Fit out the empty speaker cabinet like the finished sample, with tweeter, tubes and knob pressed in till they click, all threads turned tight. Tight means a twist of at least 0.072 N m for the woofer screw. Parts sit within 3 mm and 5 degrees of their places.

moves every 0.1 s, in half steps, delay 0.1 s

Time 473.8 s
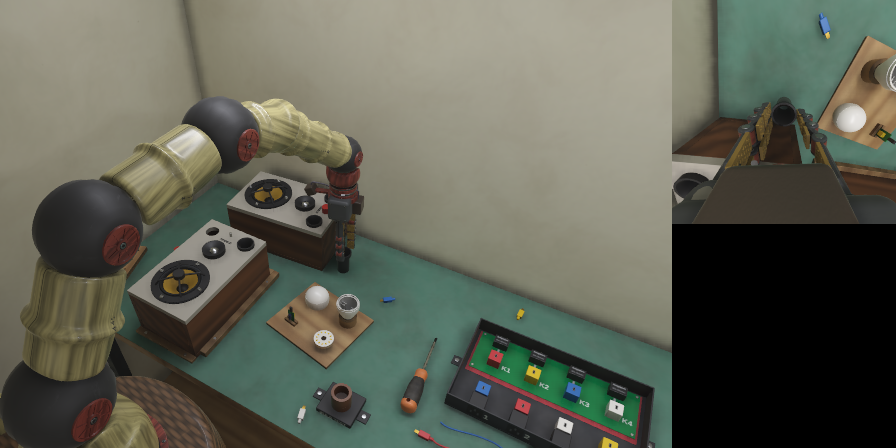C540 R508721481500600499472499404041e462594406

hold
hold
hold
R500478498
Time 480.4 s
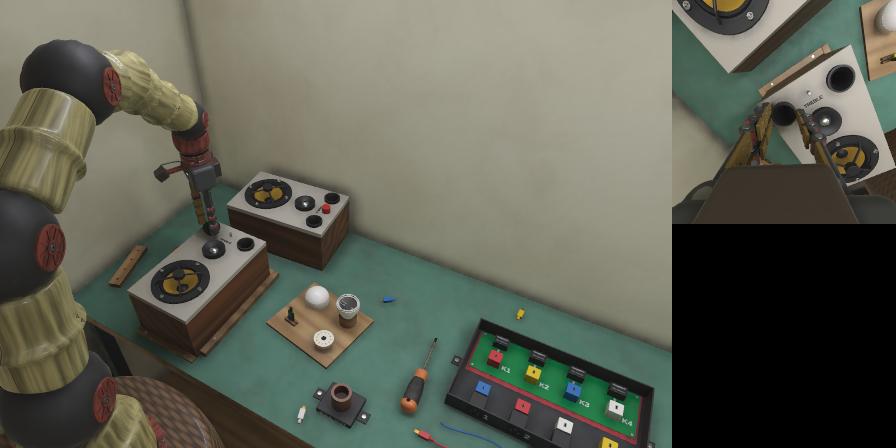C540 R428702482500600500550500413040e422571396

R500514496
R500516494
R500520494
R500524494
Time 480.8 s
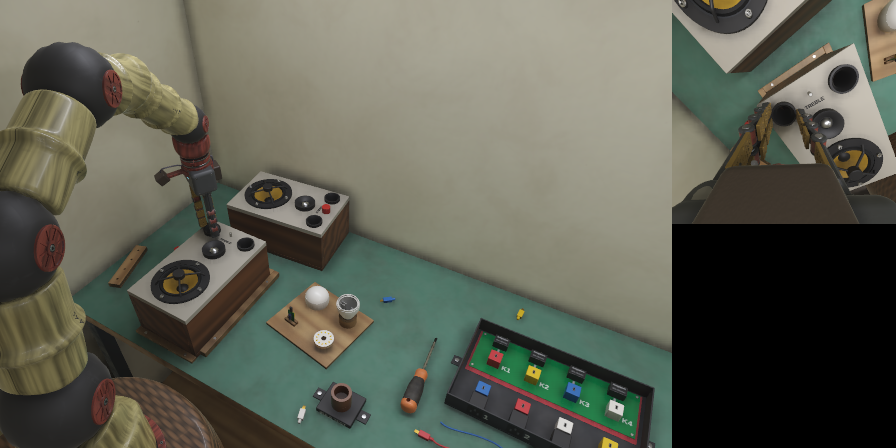C540 R428702482500600501550500413040e422571397

R498526492
hold
hold
R498516494
R500506496
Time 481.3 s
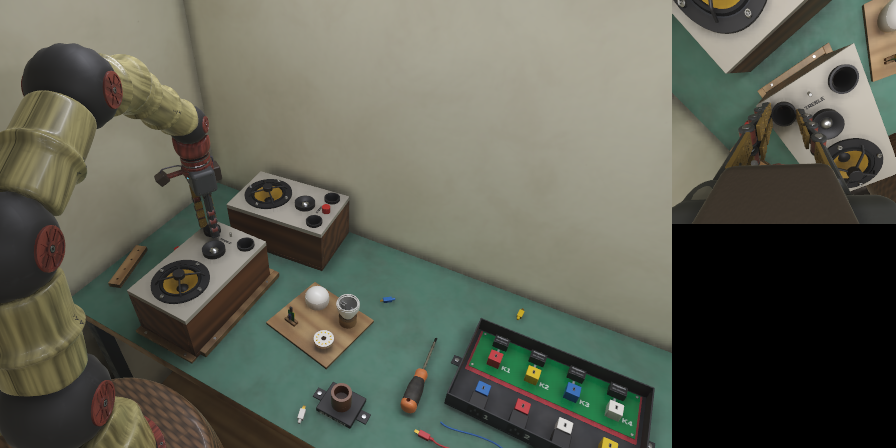C540 R428702482501600501550500413040e422572397

R500498498
R500492498
R500490498
hold
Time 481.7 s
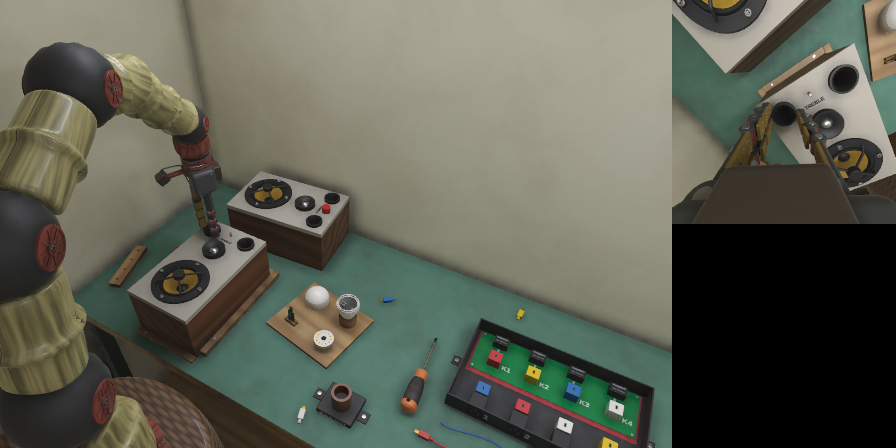C540 R428702482500600500550500413040e422571397

hold
R500492498498500500512
hold
hold
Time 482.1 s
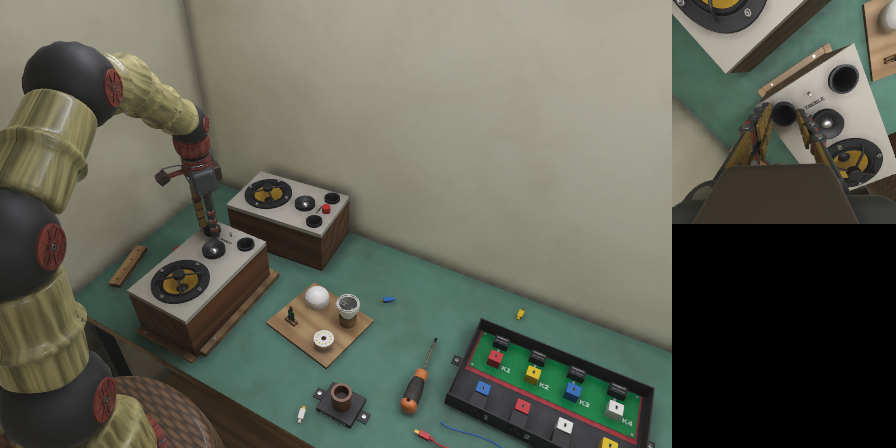C540 R428702482500600500550500413040e422571397

hold
hold
R498494500
hold
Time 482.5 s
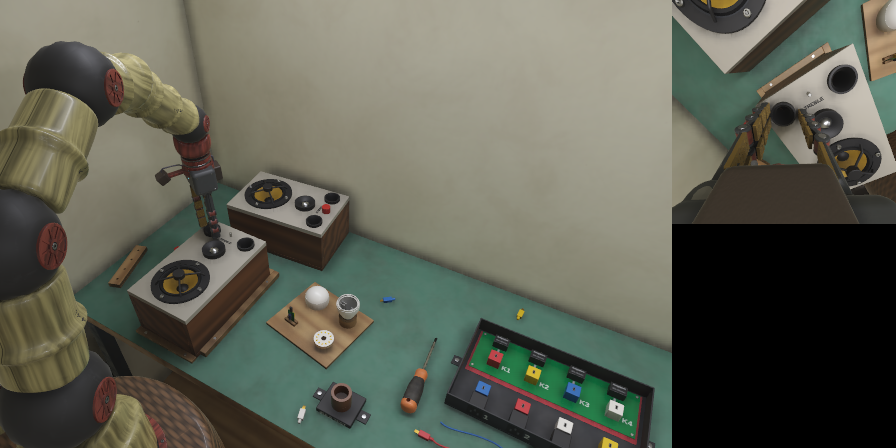C540 R428702482500600499550499413051e422571397

R500498496
hold
hold
hold
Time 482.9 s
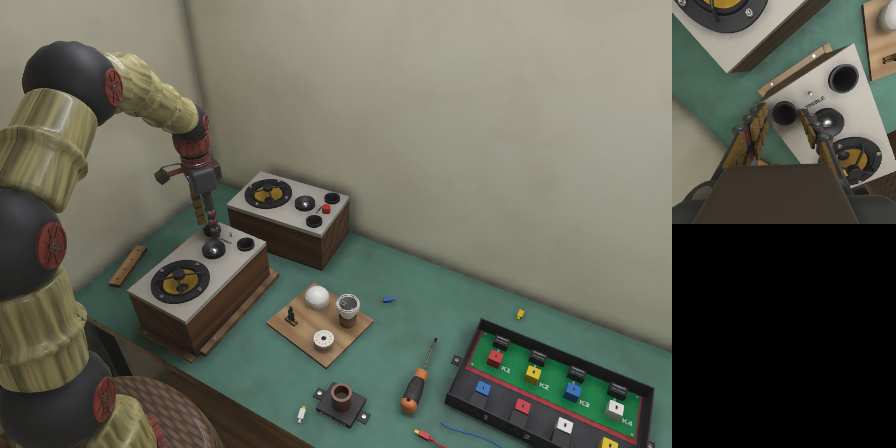C540 R427702482500600499550499413052e422571397

hold
R500496496
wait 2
R496478498510494498500
R492460502520488497492
R478446507526482497500
R465450512526478497500
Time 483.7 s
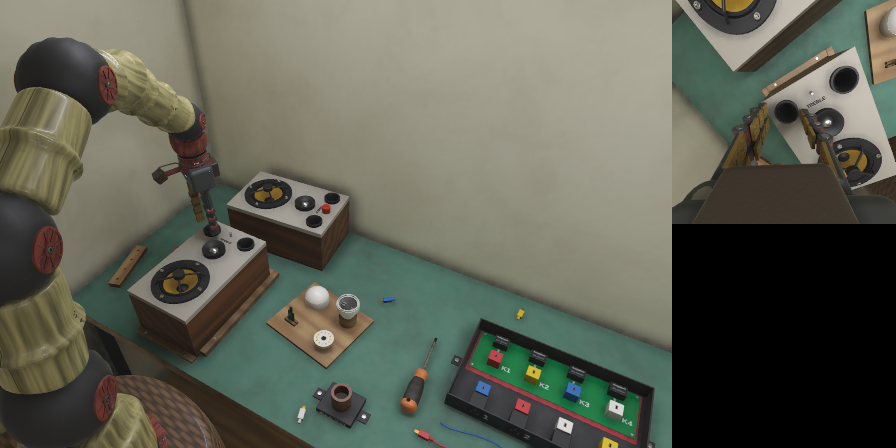C540 R427699483501600506553504415052e421568392

R445466524524476497500
R428484533518476497500
R420504534510476498500
R422516535500476498500
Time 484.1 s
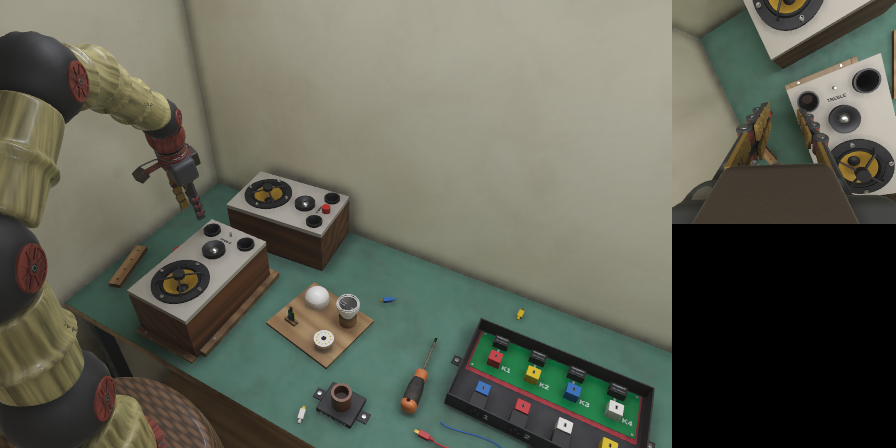C540 R414692489501597523568516429044e415565387

R437538525486476497500
R451556518476476497500
R465580510470476499500
R476590507472476499500
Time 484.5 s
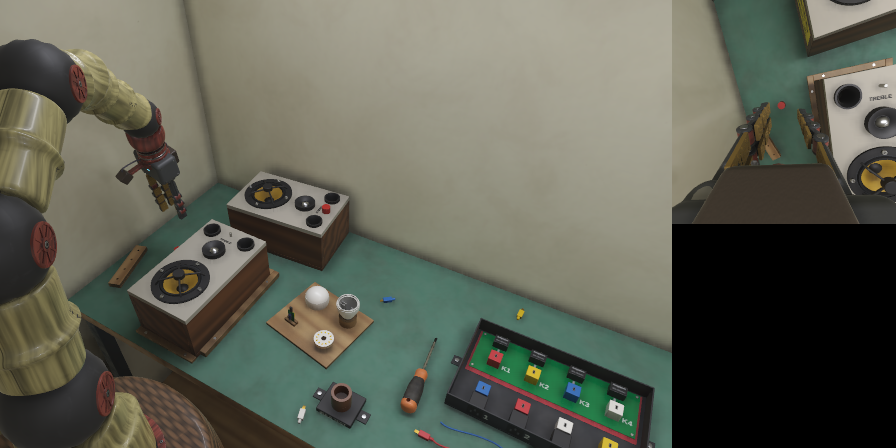C540 R401702494500599512580507440044e410575402

R482590503480478499500
R484576501492480500500
R488552499498482500500
R494532498502486500500
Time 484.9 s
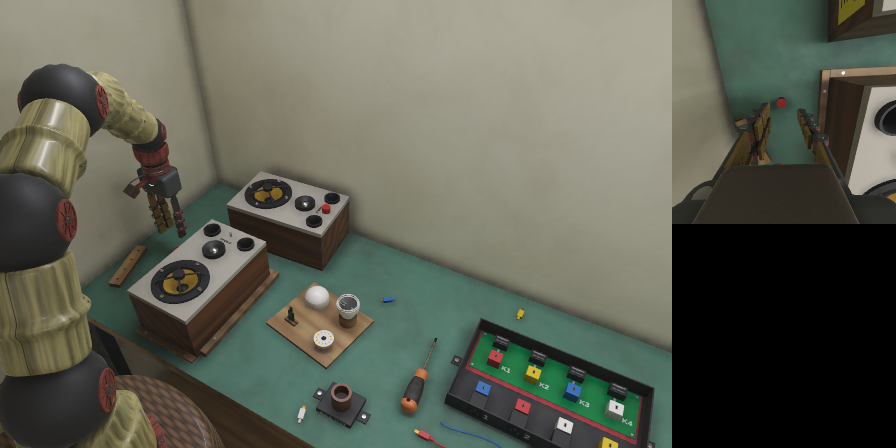C540 R398720496500600499588499453044e408587413

R498518500502490500500
R498512498
hold
R500498498
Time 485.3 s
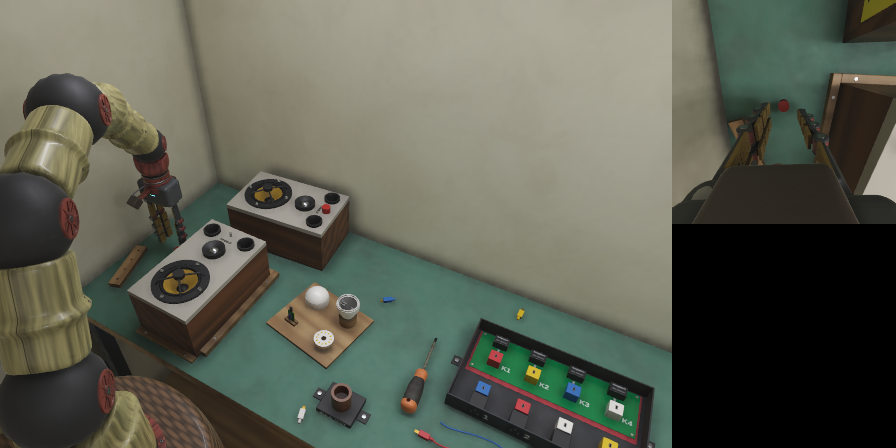C540 R397724496500600499591499458044e407589414

R502496496500498500500
hold
hold
R500510500
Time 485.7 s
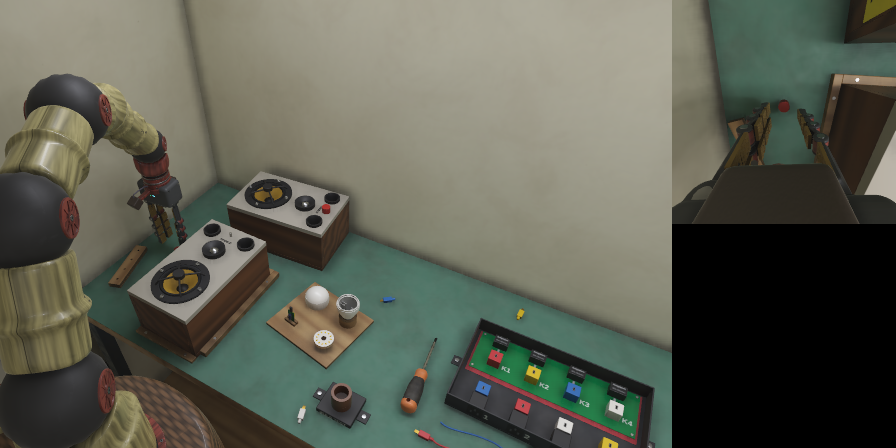C540 R397724496500600499591499459044e407589414

R500524500
R502536498
R502536500
R502530498
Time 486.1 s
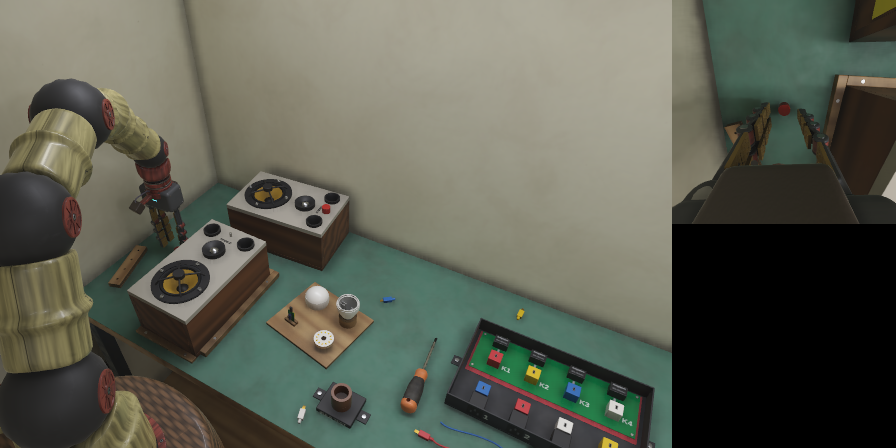C540 R397730497500600499591499459044e407594417

R500522496
R500508496
R500502496
hold
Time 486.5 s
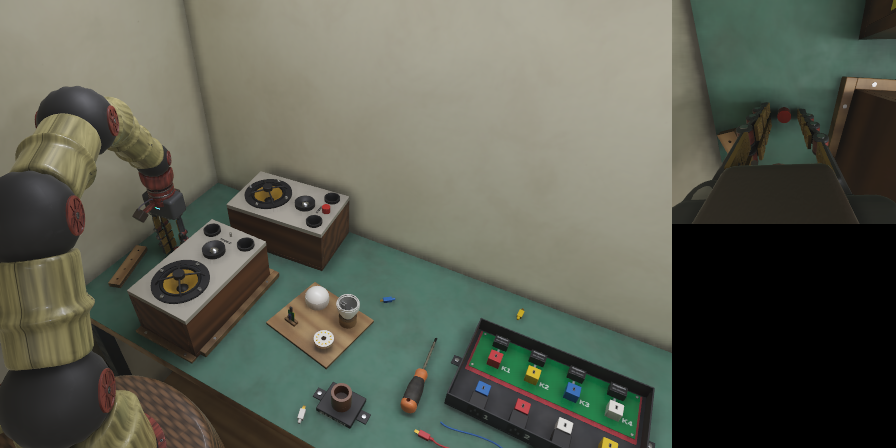C540 R397735496500600499591499459044e407596418

R500496498502500500465
hold
R500496496
hold
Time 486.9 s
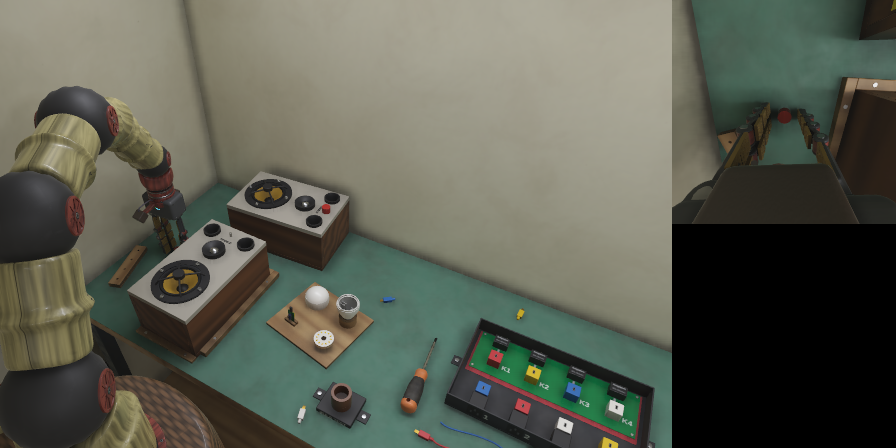C540 R397735497500600500591499459044e407595418

hold
hold
hold
hold
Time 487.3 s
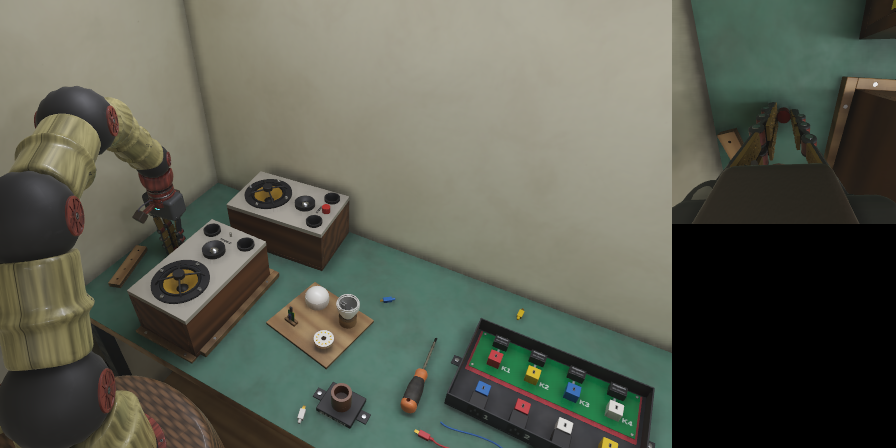C540 R397735496500600499591499459021e407595418

hold
hold
hold
hold
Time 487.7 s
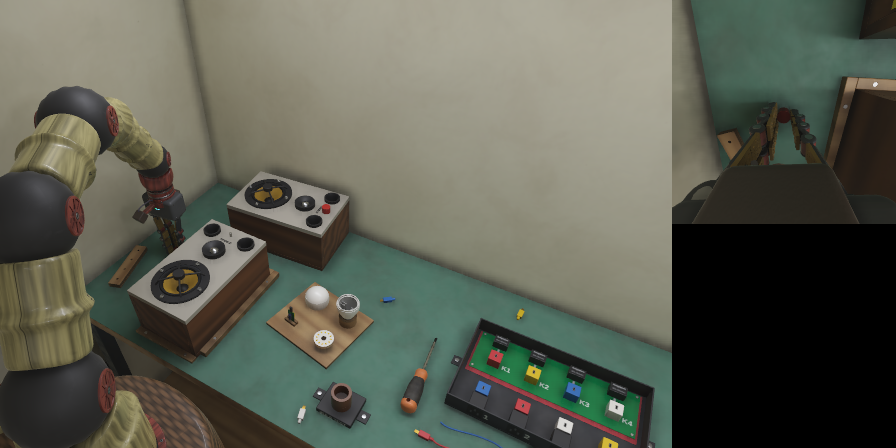C540 R397735496500600499591499459020e407595418

R504478496
R508458494
R512430493500490502500e509472482
R517412489500476500500e511462476
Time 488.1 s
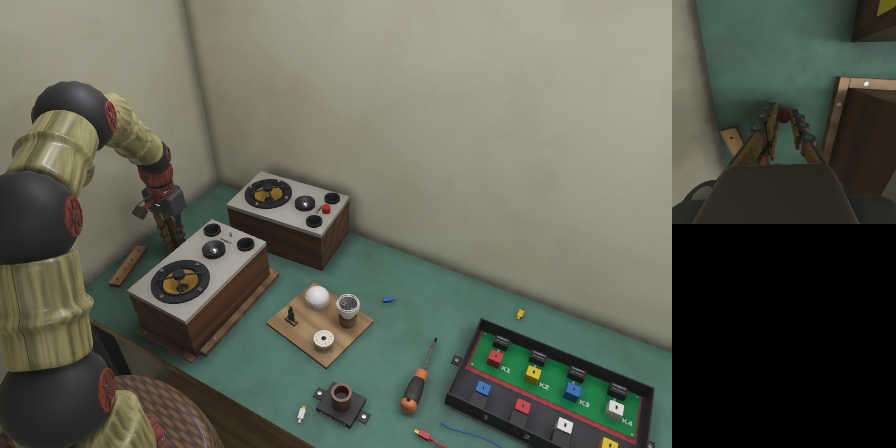C540 R398730496500600500591500459020e407593416

R519398487502464500500e512452466
R521392489506456498500
R521392489514452499500
R522394491524452497500
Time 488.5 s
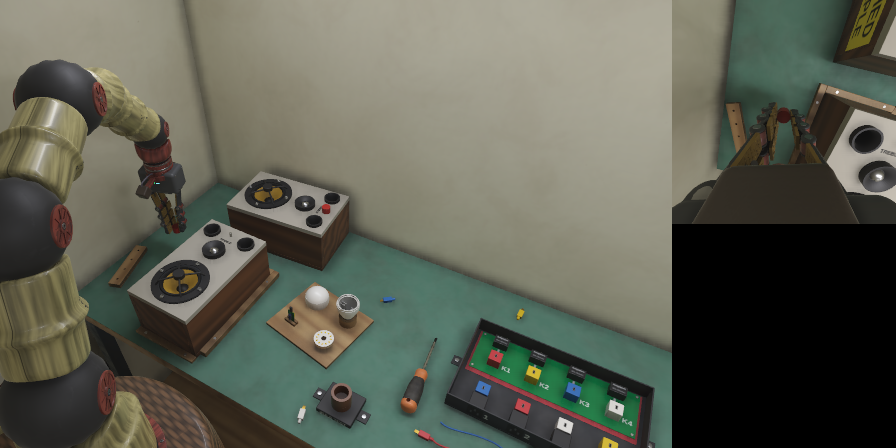C540 R402710494500600503599501485020e410581407

R529406487530452493500
R535424484534452492500
R551448476531454487500
R569466469525456483500
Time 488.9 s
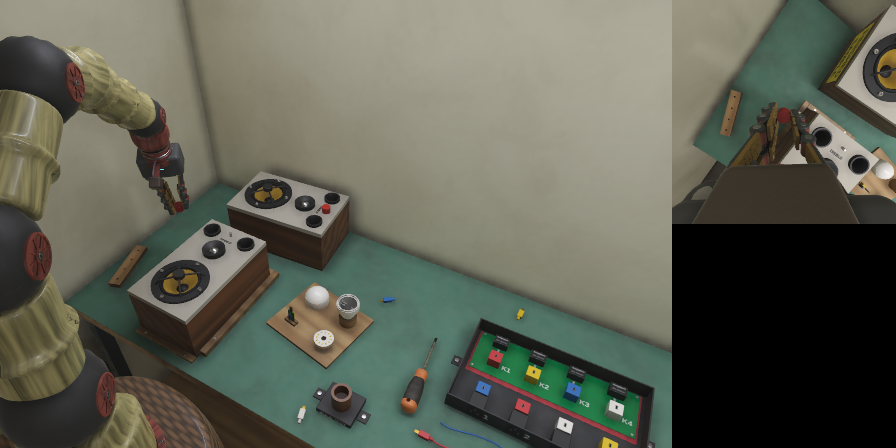C540 R410691491499596528597494523020e415565385

R584482464513456481500
R592490460501454478500
R592500458487454479500
R586506460479456481500
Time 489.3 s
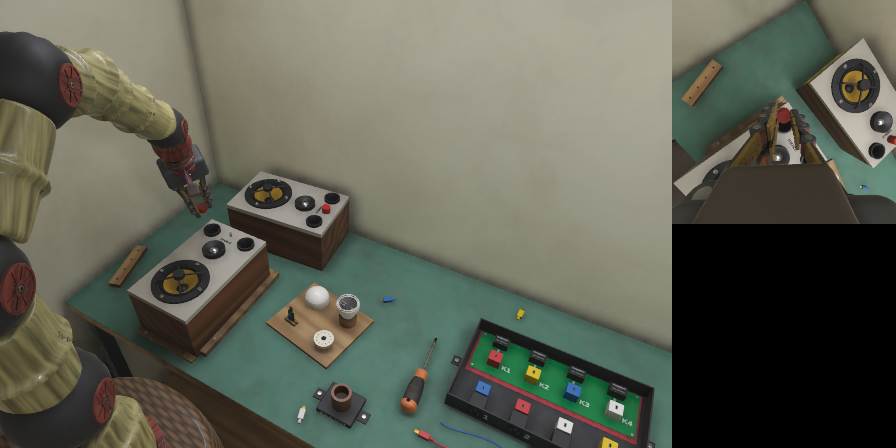C540 R426690485502595532585482549020e419561378

R568516465473458487500
R547524474470460491500
R527524483472466497500
R515520489474474499500
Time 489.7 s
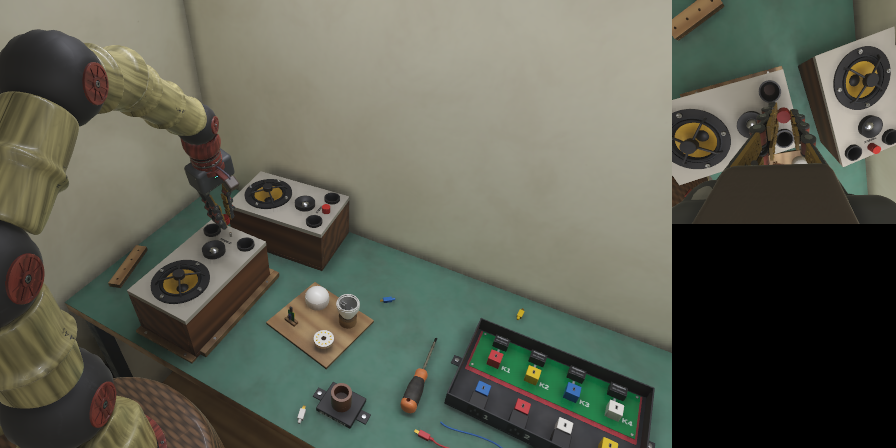C540 R438694479502599515565488575020e425562382

R508512492480482499500
R504508492486488501500
R502504494492492502500
R502502494
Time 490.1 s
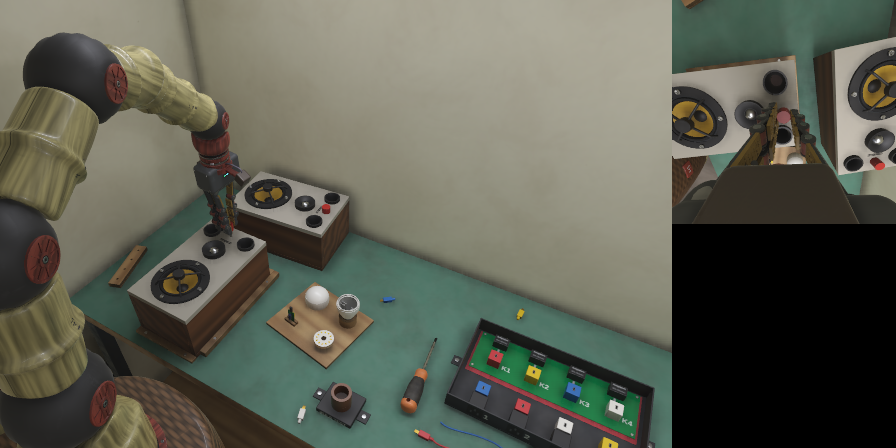C540 R440697478500600501555499584020e427567391

R502500496498498500500
hold
hold
hold
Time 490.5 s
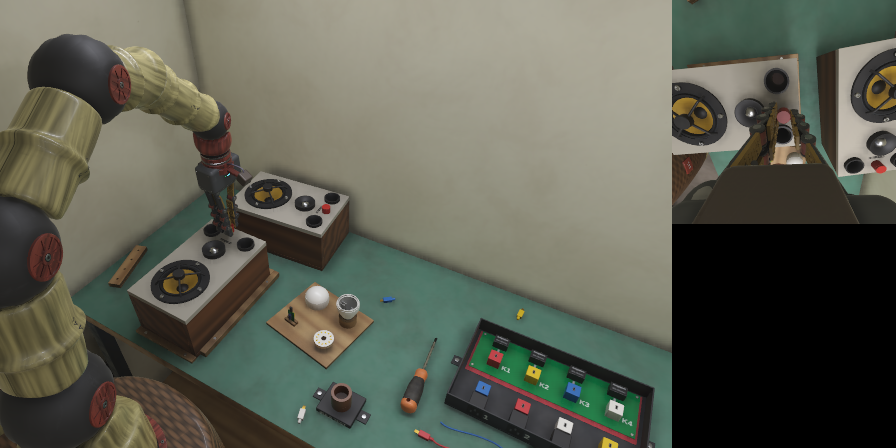C540 R440698477500600500554500584020e427567392

hold
R500500498
R500504498
R500506498
R500504498
R500504498
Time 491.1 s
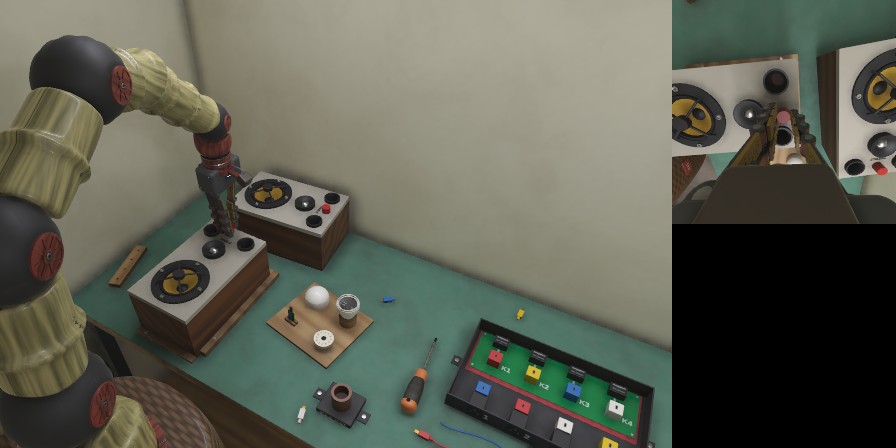C540 R440699478500600500554500584020e427568393

R500504496
R500504498
hold
hold
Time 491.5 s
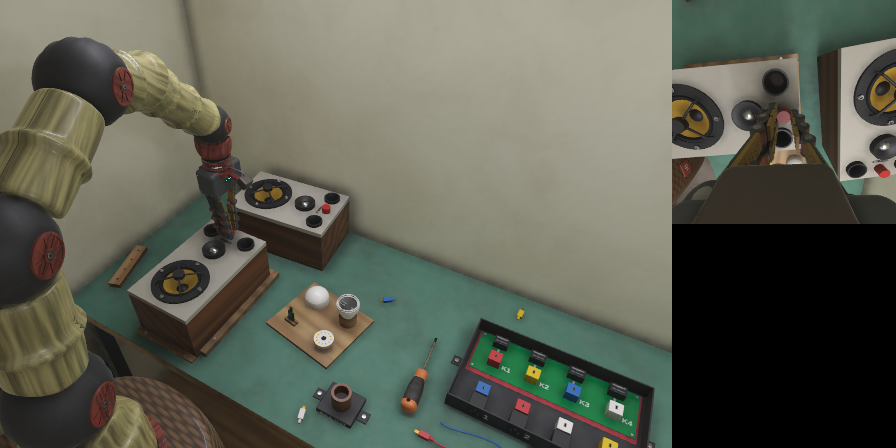C540 R440700478500600500554500584020e427569393

R500496498500500500500
hold
hold
R500502496
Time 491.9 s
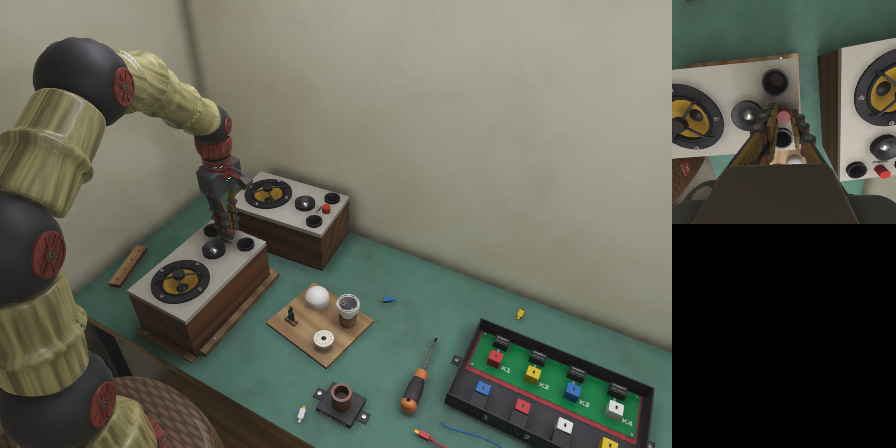C540 R440700478500600499554501584020e427569394

R500510496
R500514496
R500514496
R500514494
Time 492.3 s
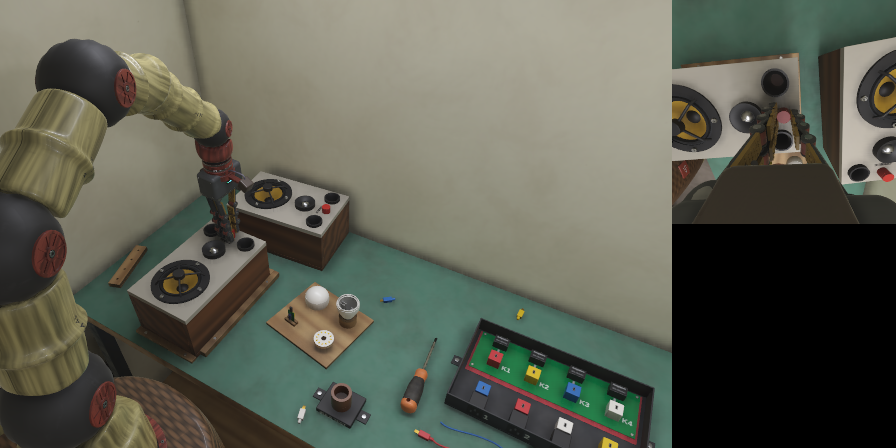C540 R440702478500600500554500584020e427569394

R500518494
R500522494
R498524492
hold
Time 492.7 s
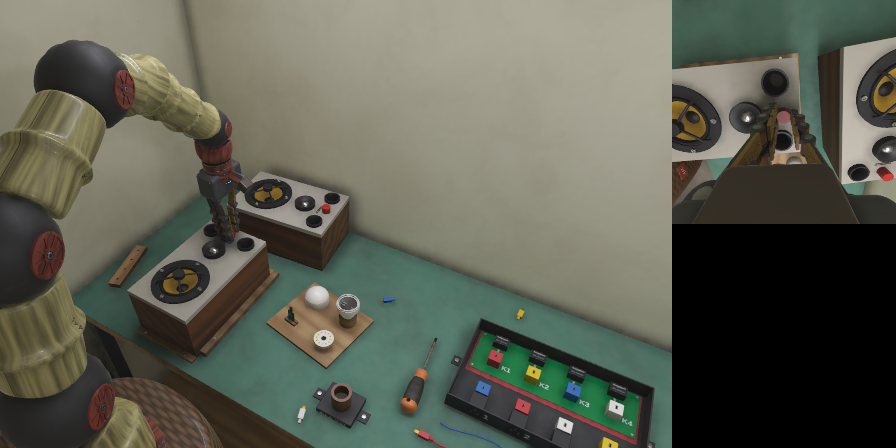C540 R440702478500600500554500584020e427570395

hold
R500516494
R500506496
R500498496
R500492496
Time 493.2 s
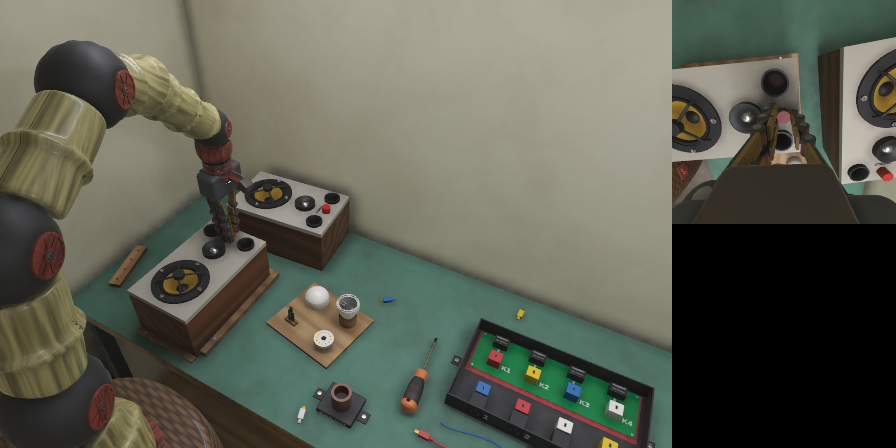C540 R440702478500600500554500584020e427570395

R500490498
hold
hold
R500492498500500502512
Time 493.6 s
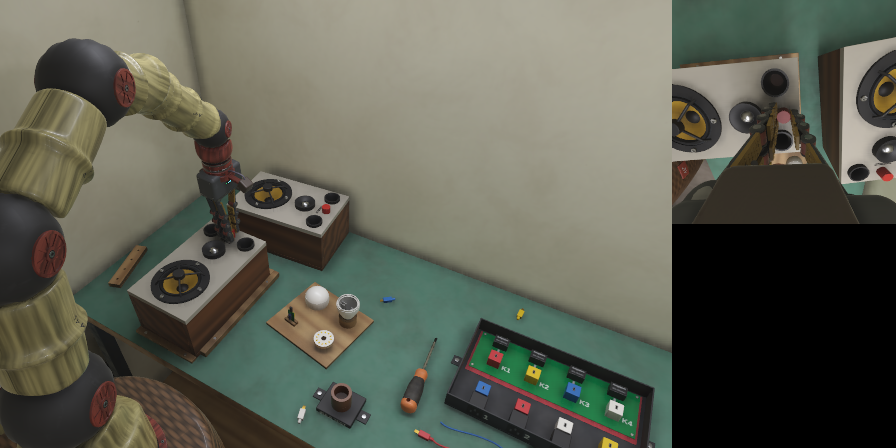C540 R440702478500600500554500584020e427569394

R500494498
hold
R500494498498500500500
hold
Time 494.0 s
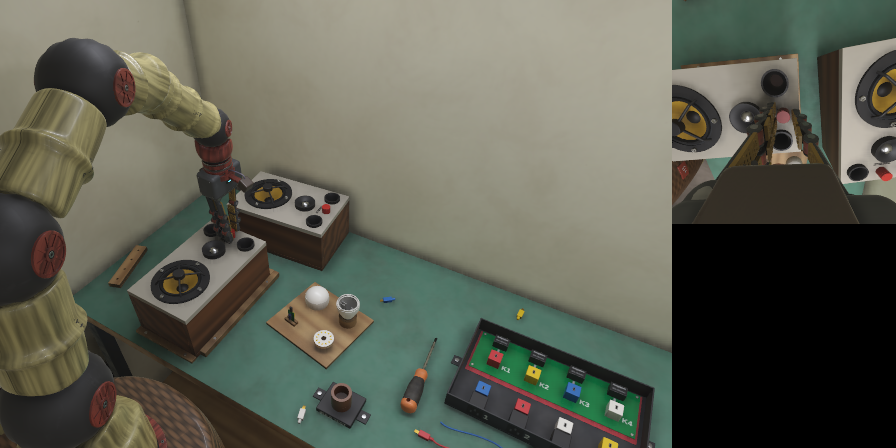C540 R440702478500600500554500584032e427569394

hold
hold
hold
R500480494
R500460494
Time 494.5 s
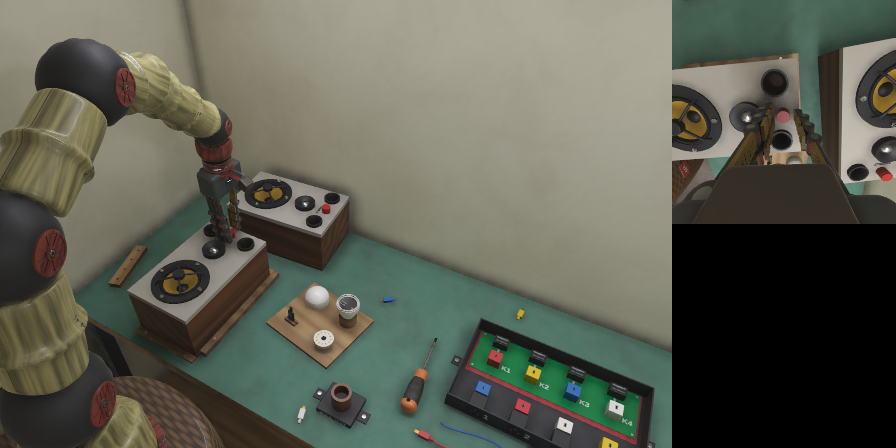C540 R440702478500600499554501584032e427569394

R499438486
R495428472502500500540
R492426452508500498540
R489432433516500497540
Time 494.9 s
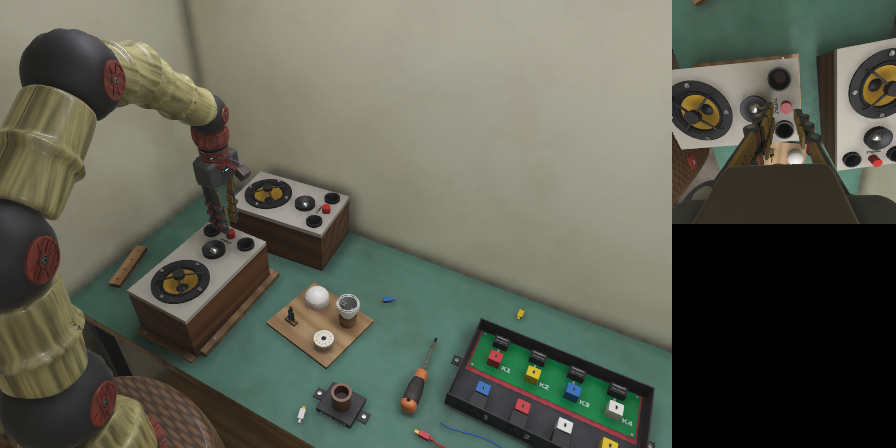C540 R440692475500600500554500584032e426564388

R488436421522500497540
R486436415524500497540
R488436417526500495540
R488440419526500495540
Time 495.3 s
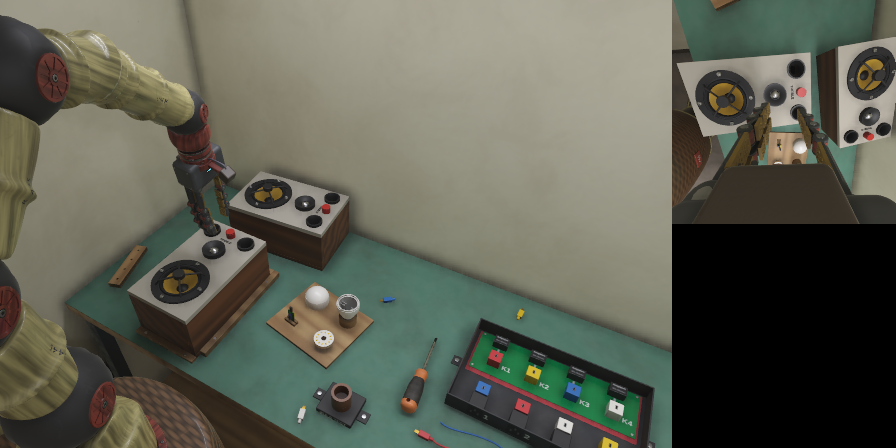C540 R436677458503598518554484583052e421550355

R487444425524500495534
R489452433520500497500
R492464450514500499500
R495476468508500498500
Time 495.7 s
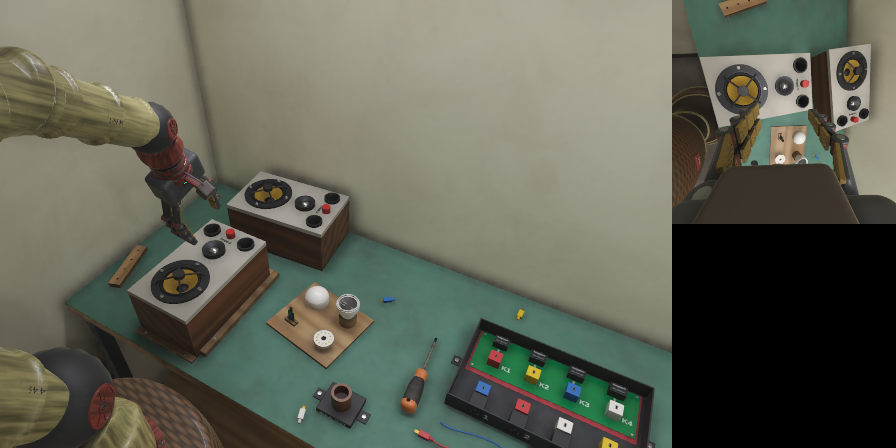C540 R434666444506594535553468578088e417548329

R499488486
R500494496500500500500
hold
R500496496
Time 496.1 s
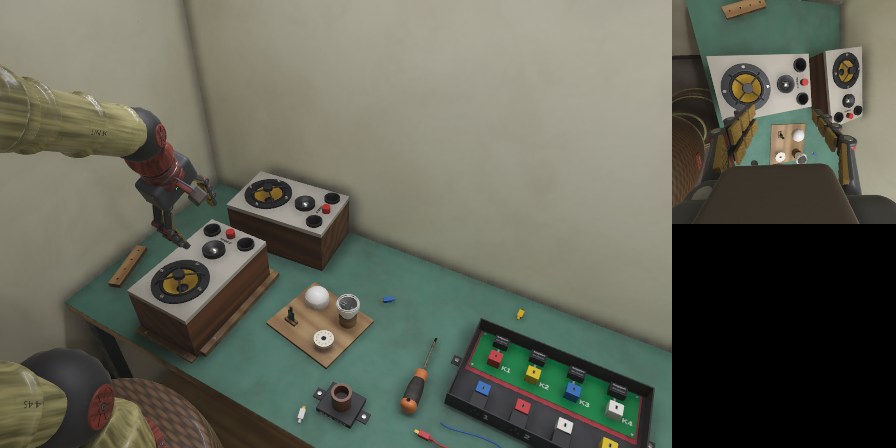C540 R434664442506593537553465577091e417548326

hold
hold
R500496496
R500496496
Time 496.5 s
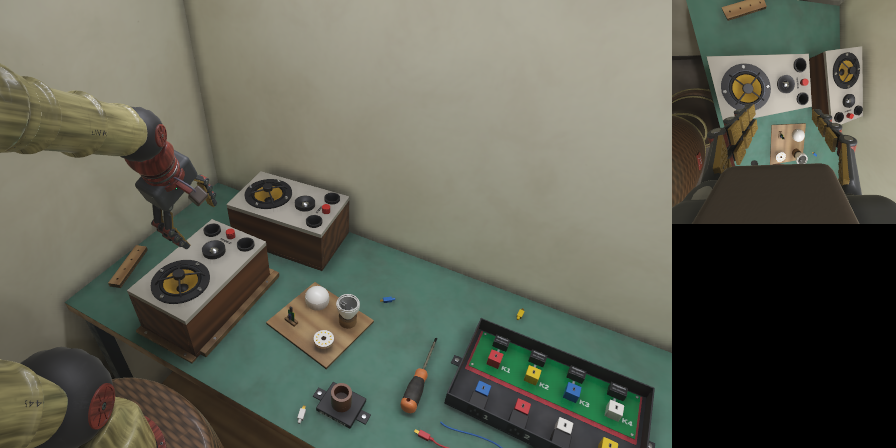C540 R434664441506593537553465577091e417548326

hold
hold
hold
hold
